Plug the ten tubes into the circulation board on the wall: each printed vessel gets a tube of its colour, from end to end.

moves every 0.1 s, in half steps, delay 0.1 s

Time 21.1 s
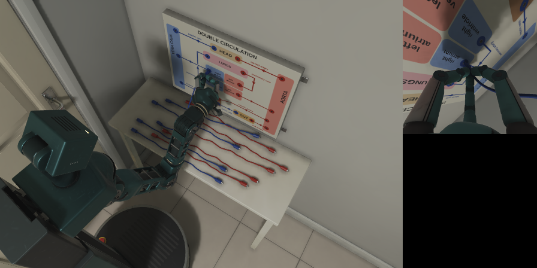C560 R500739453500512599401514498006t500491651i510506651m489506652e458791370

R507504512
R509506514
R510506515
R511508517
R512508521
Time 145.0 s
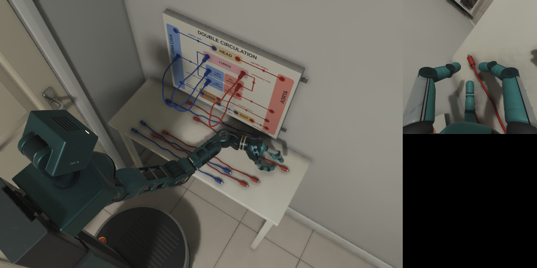C560 R574805393578557474446582518042t500470653i525514653m474515653e467785370

R522512492t500505500i495497500m505497500
R521512494t500506500i495497500m505497500
R516512495501500502500t500504500i496498500m505497500
R515512496t500504499i496498498m504497498
R512512496t500502500i498499500m502499500
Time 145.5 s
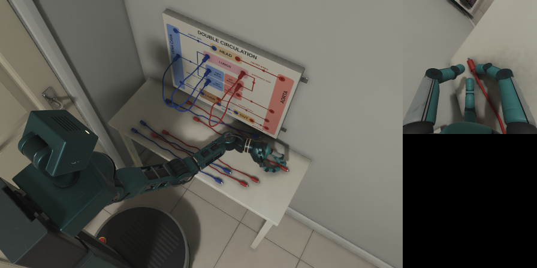C560 R579809391578558475445582518023t500480652i517510652m483510652e472782371

R507514497m501499500
R504512499
R503510500t500503500i498499500m502499500
R502512499t500505500i496498500m504498500
R502516499t500505500
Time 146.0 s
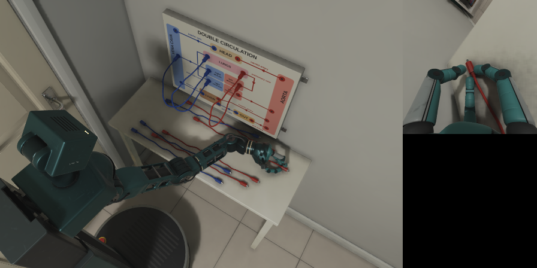C560 R580811391578557475446582518017t500483653i514508652m485508652e473780371

Rt500501499i499500500m501500500
Rt500503498i497498498m503498498
Rt500504497i496498497m504497497
Rt500504498i496497497m504497497
Rt500503499i496497498m504497498
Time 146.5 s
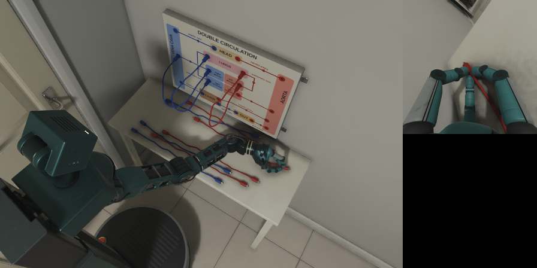C560 R581811391578557475446582518007t500489650i510506650m490506650e474780371

hold
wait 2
R494494502
R485476504
R475454507t500502499
R466442509502498499500m505497498
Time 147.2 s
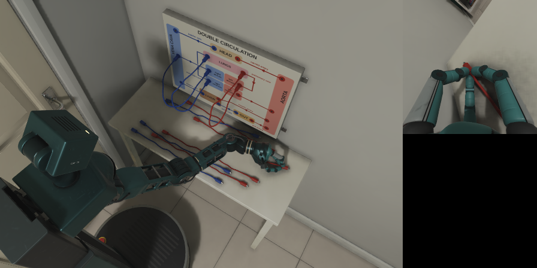C560 R579808391577558475445581518006t500490650i510506650m490506650e470783370

R470442504512490498500
R482444497520482496500i495497498
R490446490525476495500
R491446489526474494500
R491444489526474494500
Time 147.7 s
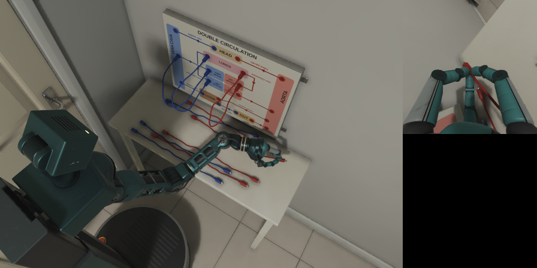C560 R573793392581558495444580522006t500490650i510506651m490506651e463792362

R492442491529476494500
R491440492529476494500
R491434495529476497500
R487428497527476499500
R487422500526476500500
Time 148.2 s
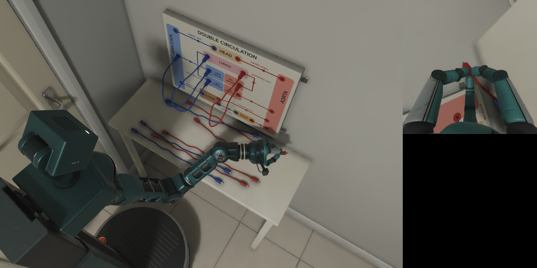C560 R571778391581553525442576529006t500490650i510506651m490506651e463794355

R483414504524474501500
R482408507523472502500
R479404509518468503500
R478400510514466504500
R475400510511464504500
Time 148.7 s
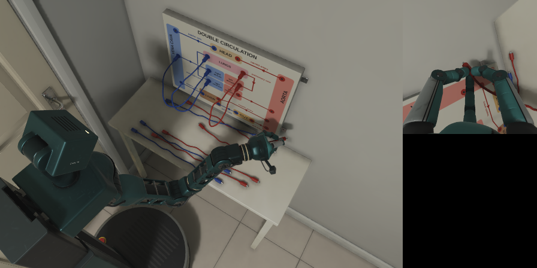C560 R565752393569545557433569527006t500490650i510506651m490506651e475787351

R474402509510462502500
R474402509507462502500
R474402509507462502500
R472406510504462502500
R473408511501462502500
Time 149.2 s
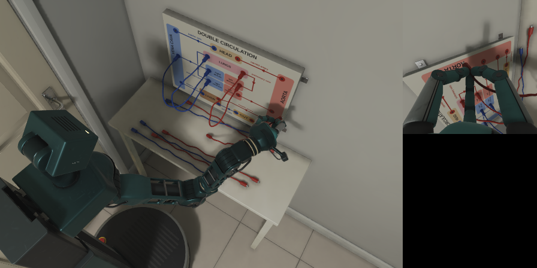C560 R559728396547542578425566510006t500490650i510506651m490506651e489775347

R476408515501462502500
R480416519501466502500
R492436532501472502500
R508460545501480502500
R518486545
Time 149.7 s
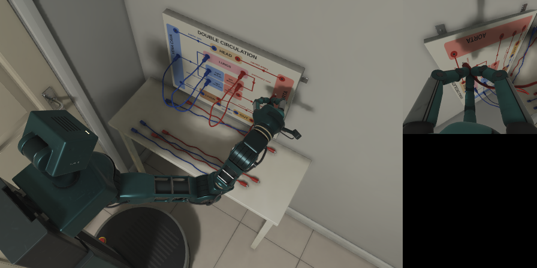C560 R552706401520542589425565486006t500490650i510506651m490506651e501754344

R521504535500500500500
R512508518
hold
hold
R500500500
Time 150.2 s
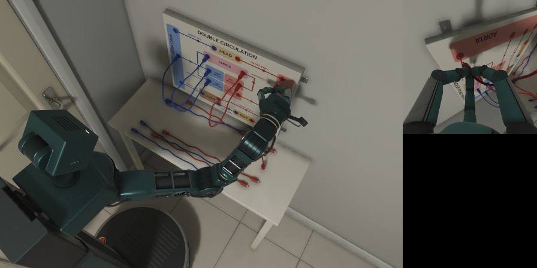C560 R556705408516542589425565484006t500490650i510506651m490506651e502750348

hold
hold
R507500505497500503500
R514498511491498505500
R518496516489496506500
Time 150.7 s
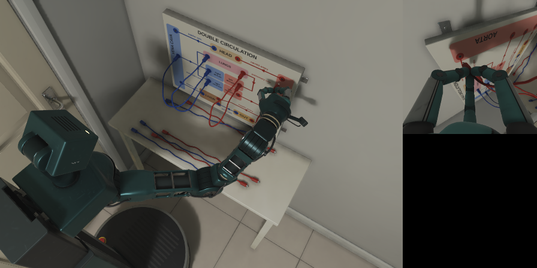C560 R556705409516542589425564483006t500490650i510506651m490506651e502749349

R517496517491498505500
R510498515495500504500
R503500510498500501500
R499500508
R499500508
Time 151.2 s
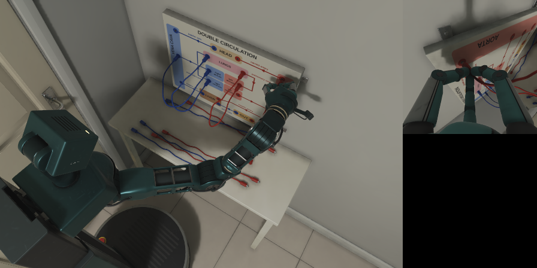C560 R560705412513549587423560478006t500490650i510506651m490506651e504743351

R500500510
R503502510
R505502509
R506502511t500501500i496498498m504498498
R509504514
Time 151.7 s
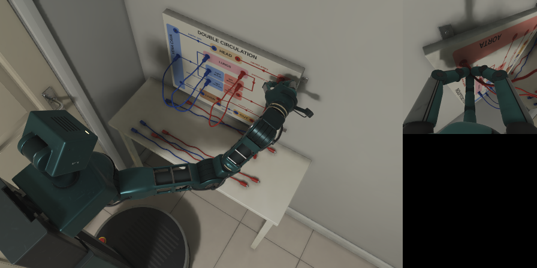C560 R560705414513548587423560478006t500490650i510506651m490506651e503743353

R510506518
R510506518
R511506520
R513508523
R513510526
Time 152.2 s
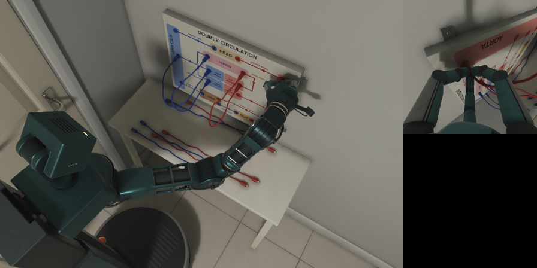C560 R561705415513548587423560478006t500490650i510506650m490506650e503742354

R514512530
R514512530
hold
hold
R509510521
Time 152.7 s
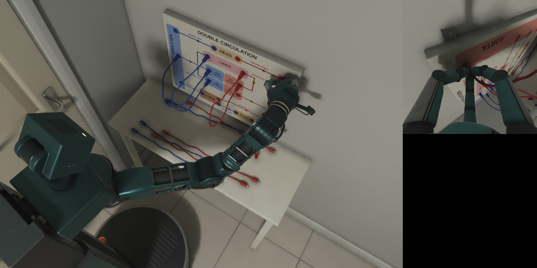C560 R561705416512548587423560478006t500491650i510506650m489506650e503741354

R504506512
R501504504
R497502500t500501500
R496500498
hold
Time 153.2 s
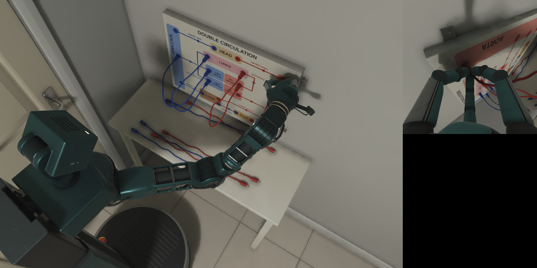C560 R561705416513548587423560478006t500490651i510506651m490506650e503742354

hold
Ri495497498
hold
Rt500501499i496498498
R500500500t500496500i501501499m499501500
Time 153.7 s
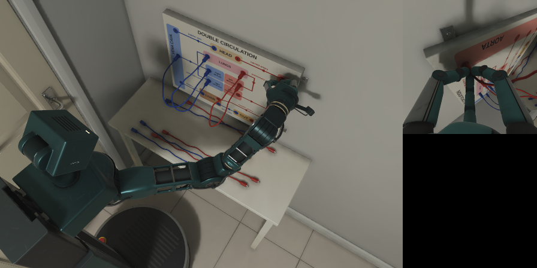C560 R561705416513548587423560478006t500490651i510506651m490506651e503742353

Rt500490502i507504501m493504502
Rt500489502i509505502m491505502
Rt500492501
R502496499
R504490492i502501500
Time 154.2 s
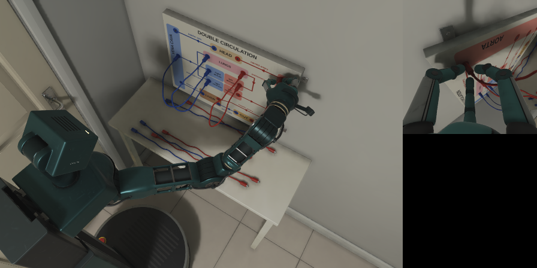C560 R561705416513548587423560478025t500479652i518510653m482510652e503742353

R506482479
R505474465
R498466447
R493468428498500501500
R492474414498502507500
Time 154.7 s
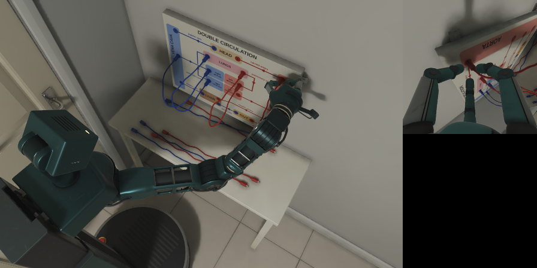C560 R562700409513548587423560478028t500478652i520511653m481511653e505738349

R495492414494508515500t500495500i504502500m496503500
R503518431492514525500t500489500i509505500m491505500
R511542450488518530500t500489500i509505500m490506500
R513554466490518532500m493504500
R513556471490518532500i503502500
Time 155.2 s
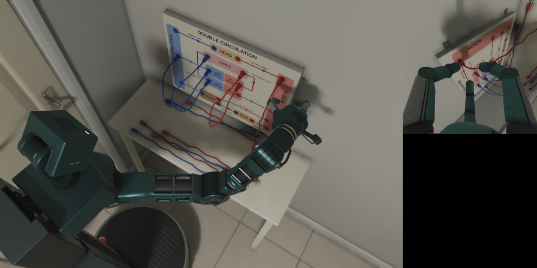C560 R562701389512555582412545483045t500468652i526515653m474515653e507735337

R513558474487518531500
R511560478487520531500
R510562484488520530500
R508564488488520530500
R508568488488520530500
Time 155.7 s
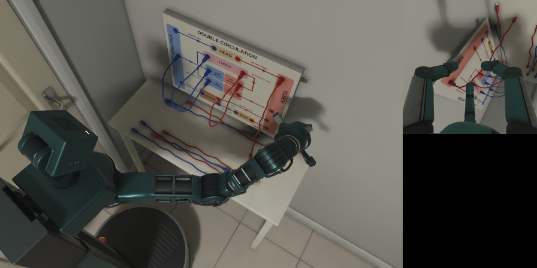C560 R565719382508567574401514498052t500466652i529517653m470517653e506738338

R508570491487520531500
R508570494486518530500
R507574497486518530500
R506578498486520530500
R503580500486520530500
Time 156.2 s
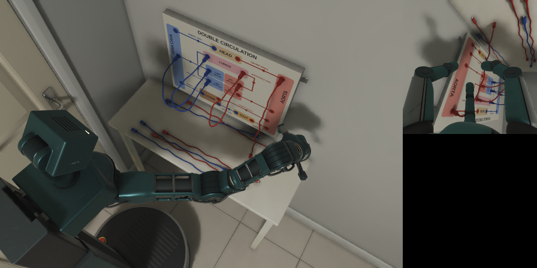C560 R567737380500576565402489514052t500466652i529517653m470517653e506740341

R500580503486518530500
R497582505484518528500
R492584509481518528500
R486588514480518529500
R481588518479516528500
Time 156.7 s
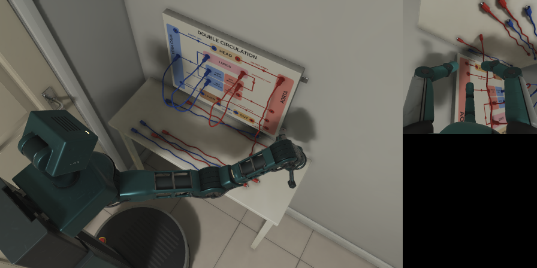C560 R566759380489583555412466534052t500466652i529517653m470517653e504744347

R473590524479514525500
R467588532479514525500
R464582535481512521500
R462568536486510514500
R464552535491506508500
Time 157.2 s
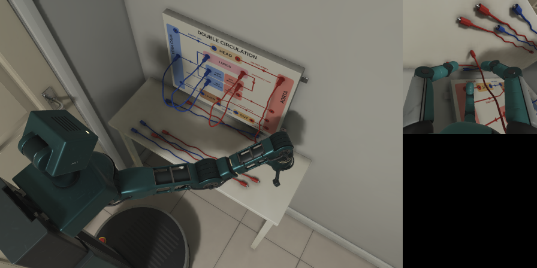C560 R558783387475588541428455552052t500466652i529517653m470517653e501749356

R470532530
R479516522
R489506512
hold
R500500500
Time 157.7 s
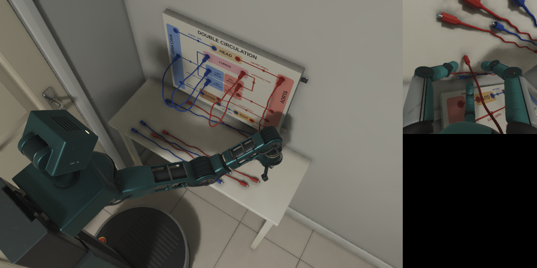C560 R551791394473588539431455556052t500466652i529517653m470517653e496756361

hold
R501502502
R503510503501500502500
R505518506
R505526509501500502500
R504532512503500503500t500505500i496497500m505497500
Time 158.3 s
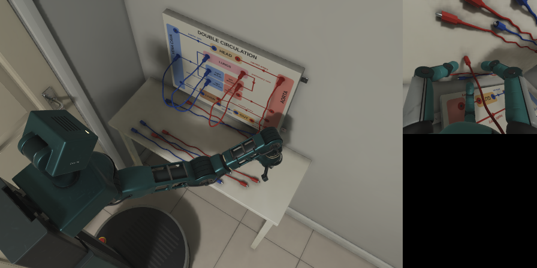C560 R552794394472588539431454556052t500466652i529517653m470517653e497755361

R503536513
R499532514503500500500t500502500i499499500m501499500
R494526515t500504499i494497498m505497498
R492518512t500501500i499499500m501499500
R492508509500500500500t500502500i496498499m504498499
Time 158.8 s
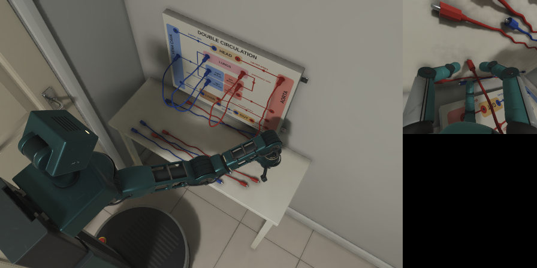C560 R552802398471587541432451554042t500470652i525515652m474515652e496756362

R495504507t500499501i501501501m499501501
hold
hold
hold
R497500503t500506500i495497500m505497500
R494502505t500511500
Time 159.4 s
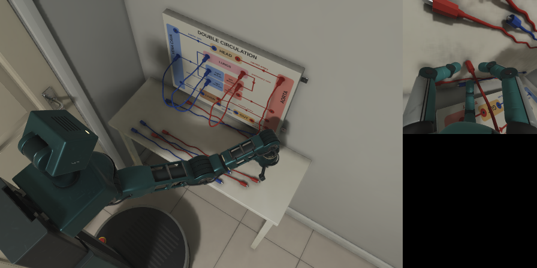C560 R551803399471587541432451554041t500471653i525514653m475514653e495757362

R495504507t500506500i495497500m505497500
R495504507t500506500i494496500m506496500
R494500505t500506500
R494500505i495497500m505497500
Rt500505500i495497500m505497500
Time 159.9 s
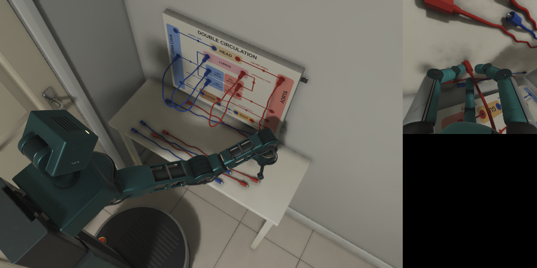C560 R549804401471587541432451554021t500482653i517510653m483510653e494759363

Rt500503499i497498499m504498499
Rt500506497i493496496m507496496
Rt500505500i495497500m504497500
Rt500499501i501501501
Rt500500499i498499498m501500499
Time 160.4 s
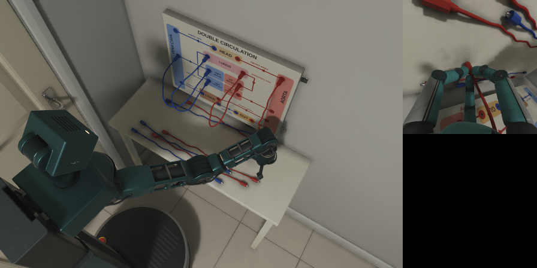C560 R549804401471587541432451554007t500489652i511506652m490506652e494759363

Rt500504496i494496495m505497495
Rt500504498i495497497m504498497
hold
hold
hold
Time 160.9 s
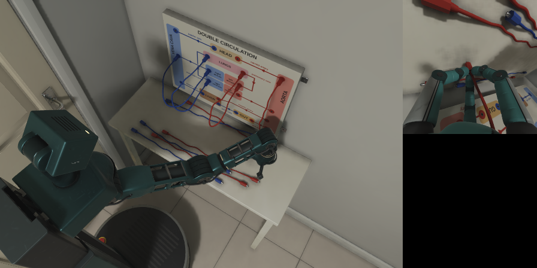C560 R549804401471587541432451554007t500489652i511506651m490506651e494759363

R500490500508506504500t500503499
R498478501518512506500
R499464498528518509500
R497454497534522511500
R496450495540524514500i495497498
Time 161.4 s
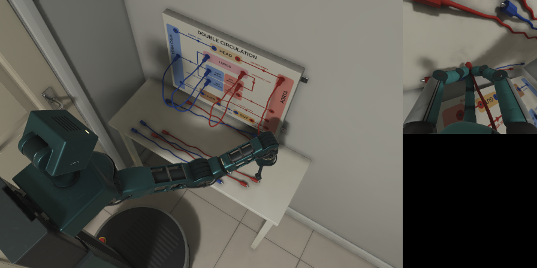C560 R549799402472580553438443553006t500489652i511506651m490506651e494761360

R493448495543526514500t500503498m504497498
R491452495544526516500t500504498i494496497m505497497
R489454493542526517500m506497497
R489456493542528517500
R487456493541528518500
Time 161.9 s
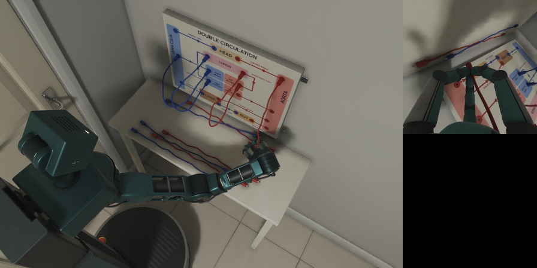C560 R547785401480550584459418539005t500491651i510506652m490506651e493769348

R484456490540526521500
R481454490542526523500
R480452488539526525500
R477450488536526528500
R476448486535526531500
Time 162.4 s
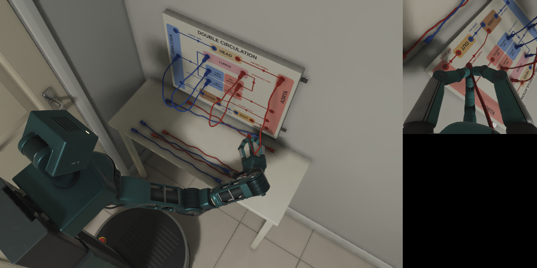C560 R543770399500511599486401510004t500492651i510506652m491505651e483782339

R473446486535524533500
R472442484531522534500
R472442484529520536500
R473440486526518535500
R473440489522516536500
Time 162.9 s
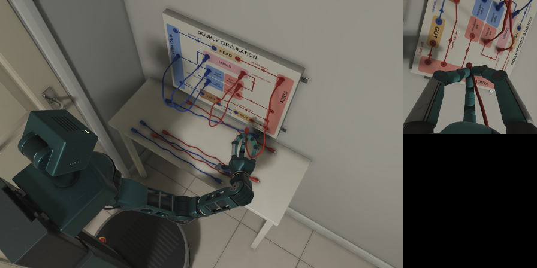C560 R537756395521487597514402484004t500492651i510506652m491505651e476788335

R474438490518514535500m504497498
R477436490516512533500t500501500i495497498m504498498
R478434492515512531500t500500501i496498498
R479434496514510533500t500501500
R480434501512510531500i495497498
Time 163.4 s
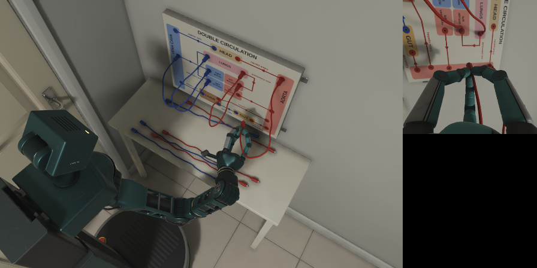C560 R530739392539481590539415465004t500492651i510506652m490506651e476788334

R482434507511510530500
R483432511512512531500
R484432515512512531500
R485434520515514531500
R486436524516514533500
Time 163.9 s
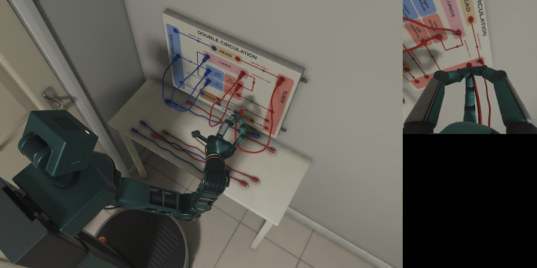C560 R526721394553485583557433452004t500492651i510506652m490506651e485780337

R484438528518514535500
R482442532518516535500
R480448539522518536500
R478452543524518539500
R477464547526516541500
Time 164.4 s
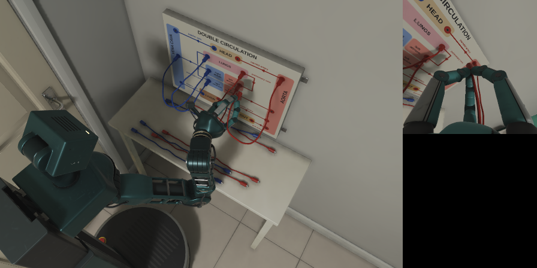C560 R522705402568492572565463434004t500492651i510506652m490506651e492769348

R475474549527518540500
R473488553527518540500
R473500555527518543500
R475512559527516543500
R480522560524516539500
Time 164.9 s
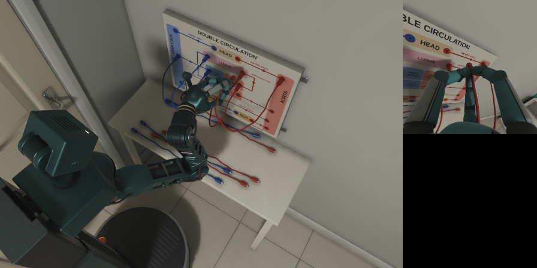C560 R516700415580504560559506420004t500492651i510506652m490506652e488763371

R494528562517514530500m505497498
R507526559512510521500i494497497
R518518550
R523508535
R517504517
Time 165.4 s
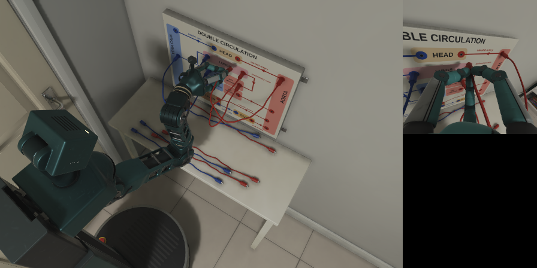C560 R515706431583517553546531417004t500492651i510506652m490505652e474768385

hold
R499500498499500498500
R499498498
R500498500
hold
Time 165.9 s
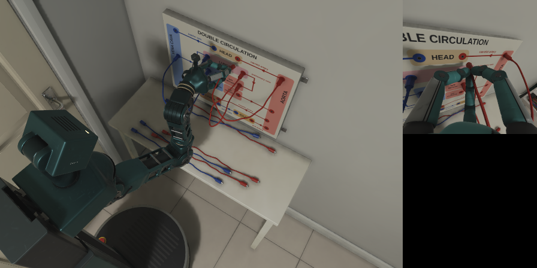C560 R517706433583516553547530417004t500492651i510506652m491505652e474768385

R500500500502498499500
R503500503503490497500
R507498505505482496500
R511498504507476497500
R511500504509476495500
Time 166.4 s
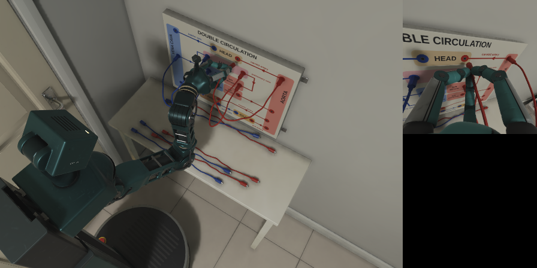C560 R518706434577512562556532424004t500492651i510506652m491505652e477770379

R511500507507482497500
R508500509503488497500
R505500509502494499500
R506502508
R505504506
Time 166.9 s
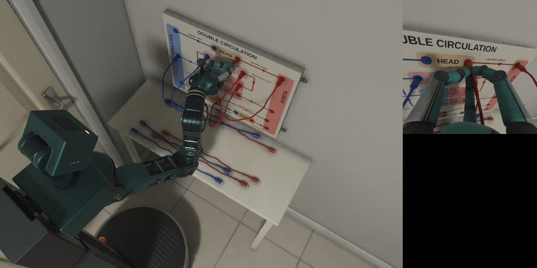C560 R520706436571508570564534431004t500492651i510506652m491505652e479771375

R504504505
R505502506
R505502509
R506502511
R507502512
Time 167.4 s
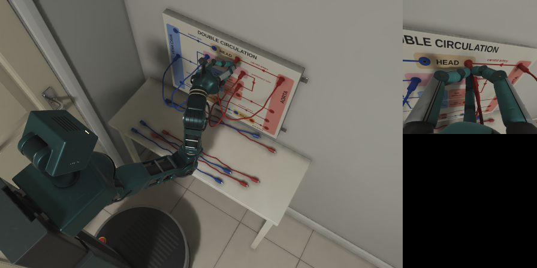C560 R521706438571508570564534431004t500492651i510506652m491505652e478772376

R509504514t500502499m506497497
R510506515i493496497
R513506516t500503499m507496497
R515508519
R515508521t500502499
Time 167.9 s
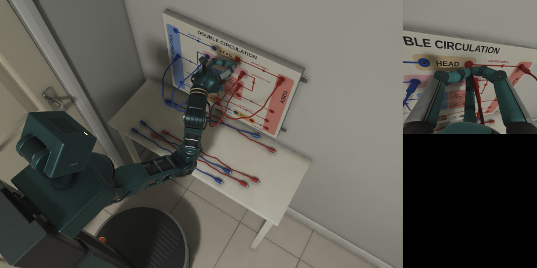C560 R521706439571508570564534431003t500493651i510506652m491505651e478771376

R516510523
R515510524
R517512527
hold
R516510526
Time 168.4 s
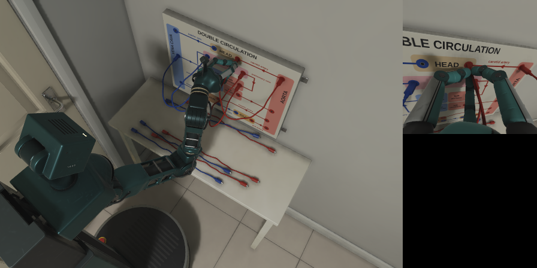C560 R522706440571507570564534431003t500493650i510506652m491505651e478772377

R511508520
R506504511
R501502504
R497500497
hold
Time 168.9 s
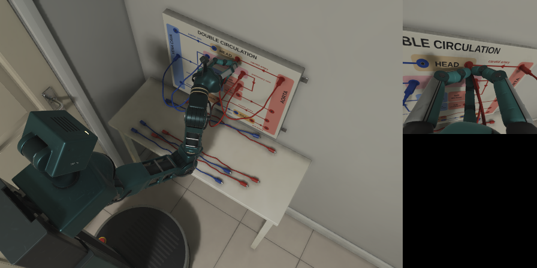C560 R522706439571508570564534431003t500493650i510506652m491505652e478771376

R497498500
Rt500502499
hold
hold
Ri492495496
